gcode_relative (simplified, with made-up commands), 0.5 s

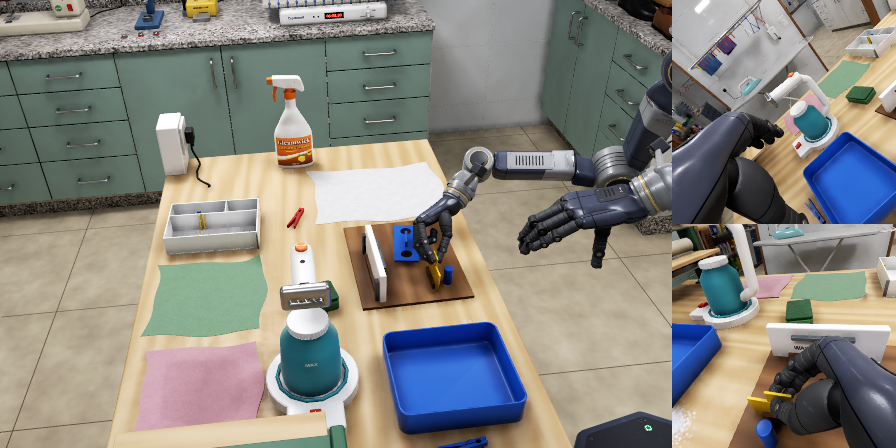R 547 -318 68, 22 68 -70, 97 -25 5, 0, tips 15 39 124, 23 52 125, 6 53 125, -10 40 60, -21 40 55. L 515 31 322, 28 -12 -95, -86 42 -31, 96, tips 15 12 123, 21 -106 124, 4 -106 125, -13 -107 122, -28 -104 102. Base. Camera 1071 692 936, -24 -79 -57, -95 32 -4

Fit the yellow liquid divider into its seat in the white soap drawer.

T1 G91 G1 X2.5 Y-2.6 Z38.0
T1 M100 (middle) 0.5 -0.6 -1.1
T1 M100 (ring) -0.4 1.3 -2.3
T1 M100 (little) -0.5 1.5 -2.5
